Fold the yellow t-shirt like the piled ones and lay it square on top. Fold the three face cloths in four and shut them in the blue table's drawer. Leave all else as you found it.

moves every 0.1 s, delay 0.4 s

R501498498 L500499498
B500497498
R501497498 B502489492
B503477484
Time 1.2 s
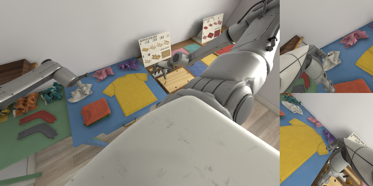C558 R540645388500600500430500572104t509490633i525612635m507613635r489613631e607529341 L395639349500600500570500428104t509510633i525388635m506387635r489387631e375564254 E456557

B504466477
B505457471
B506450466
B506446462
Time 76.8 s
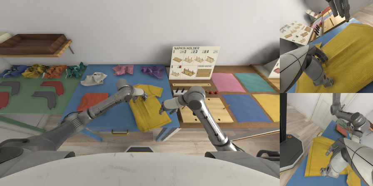C555 R544649315500600500400500503031t513518634i517584635m507547580r489544572e607633248 L499664349500600500405500469067t512491634i525409635m507408635r489414632e409627288 E500554

L488501507r500501500
L489502506r500502500
L489502506t500499500i500501500m500501500
L488501506
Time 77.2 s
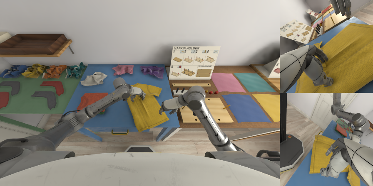C555 R544649314500600500400500503031t513518634i517584635m507547580r489544572e607633248 L495664351500600500405500469065t512490634i525410635m507409635r489415632e406625289 E500554

L488501506
L489502506i500502500m500502500r500501500
L489502506
L491501505
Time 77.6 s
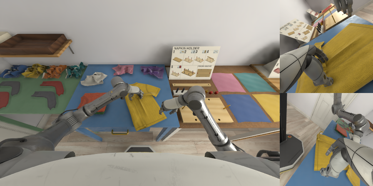C555 R544649315500600500400500503031t513518634i517584635m507547580r489544572e607633248 L491664354500600500405500469063t512489634i525411635m507410635r489416632e404624290 E500554

L494501503t500499500m500502500r500501500
Li500501500
hold
Li500502500r500501500
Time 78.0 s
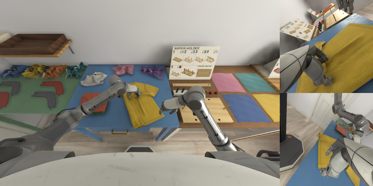C555 R544649314500600500400500503031t513518634i517584635m507547580r489544572e607633248 L487664357500600500405500469060t512488634i525412635m507411635r489417632e402622290 E500554

L499494499
L500479500500501500500m500501500
L504470506500503500500m500501500r500501500
L513472516500504500500i500497500m500499500r500492500
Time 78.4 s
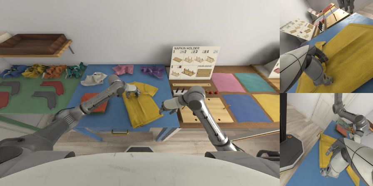C555 R544649314500600500400500503031t513518634i517584635m507547580r489544572e607633248 L486664358500600500405500469059t512487634i525413635m507412635r489418632e401621290 E500554

L520480524500505500500t499503500i500494500m500495500r500489500
L523486528500505499500t499506500i500490500m500491500r500486500
L524488529501504499500t498509500i500490500m500489500r500488500
L524488529501503500500
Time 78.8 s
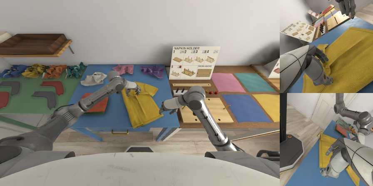C555 R544649314500600500400500503031t513518634i517584635m507547580r489544572e607633248 L487656360499600500404499471057t512487634i525414635m507413635r489419632e401619293 E500554

L519490523501502500500
L509494511
L501498502i500499500
hold
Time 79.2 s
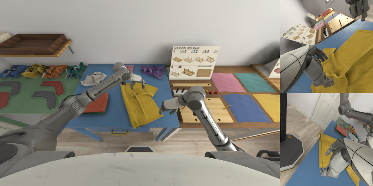C555 R544649314500600500400500503031t513518634i517584635m507547580r489544572e607633247 L497650372500600500403500478075t511494634i525404635m507403635r489403632e410612306 E500554

hold
Lm500501500
Lt500503500i498496500m499514497r500506499
Lt499508500i495491500m498537482r499528492
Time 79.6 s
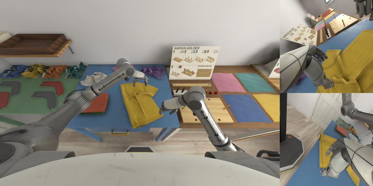C555 R544649314500600500400500503031t513518634i517584635m507547580r489544572e607633247 L501648376500600500402500479079t511497634i525402635m507401635r489401632e416609311 E500554

Lt498511500i493489500m499545462r499551469
Lt498510499i493491499m501535451r500548451
Lt499506499r501527454
hold
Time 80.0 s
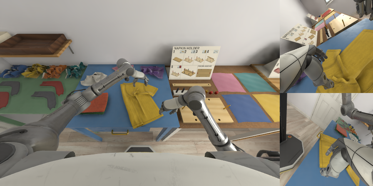C555 R544649314500600500400500503031t513518634i517584635m507547580r489544572e607633247 L501648376500600501402500479078t511498634i524399635m506409633r489404631e416609311 E500554

Lm500501495r501501490
Lr500500494
Ri500499500 L503499499500501500500t500497501i500501501r500499495
R497500500500498500500 L508499500500503500500
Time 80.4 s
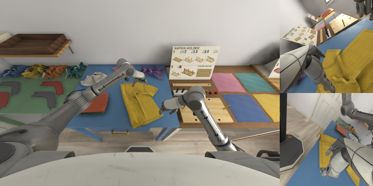C555 R544649314500600500400500503031t513518634i517584635m507547580r489544572e607633247 L501648376500600501402500479073t509510633i516389635m506452583r489457580e416609311 E500554

R496502501500496500500t500501500 L513499501500504500500t501495501i500503501
R496502502500496500500t500506500i500495500m500500499r500500499 L514500501500504500500t500494502i500507502m500500499r500500499
R496502502500496500500t500501500i499500500m499500500 L514500500500504500500t500501500i500503501m501500500
R496501501500496500500t500505500i500495500m500500499 L514499500500504500500t500499500i500503500
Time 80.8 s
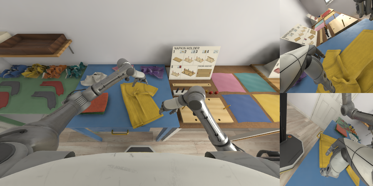C555 R544649314500600500400500503031t513518634i517584635m507547580r489544572e607633247 L502648377500600501402500480072t509509633i516390635m506453580r489457572e416609311 E500554

R496501501500496500500t500498500i500501500m500500501 L513499500500504500500t500498499i500501499
R496502501500496500500r500500501 L512500501500504499500i500502499r500500501
R496502501500496500500t500498500m500500501 L512500500500504499500t500498499i500503499
R496502501500497500500 L512500500500504500500t501496500i500504500
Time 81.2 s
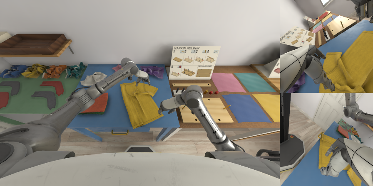C555 R542650315500600500400500496027t514521634i516581635m506547580r489544571e607633250 L508648377500600500401500486066t509505634i516395636m507453580r489457571e421607314 E500554

R496502501500497500500t500501500i500499500 L511500500500504500500t501495500i500505500
R496501501500496500500 L511500500500504500500t501494500i500504500
R496501501500496500500t500501500 L510501500500504500500t501495500i500505500
R496502500500496500500t500506499i500495499m500500498r500500499 L510501500500504500500t501495500i500504500
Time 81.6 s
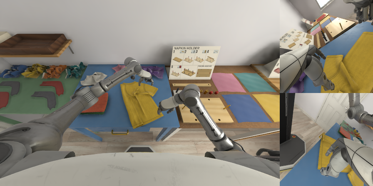C555 R541651316500600500400500491028t514520634i517581635m507547581r489544572e606633253 L513649378500600500400500492061t510502634i516398635m507453580r489457572e426606316 E500554

R497502500500496500500t500501500i500499500m500500499 L510500500500505500500t501495500i500506500
R497502501500496500500t500505500i500495500m500500499 L509500500501504500500t501495500i500504500
R497502501500496500500t500498501i500501501m500500501 L508501500501504500500t500490500i500510500m499500499r500500499
R497502500500496500500r500500501 L508501500500504499500t500499500i500501500m499500500
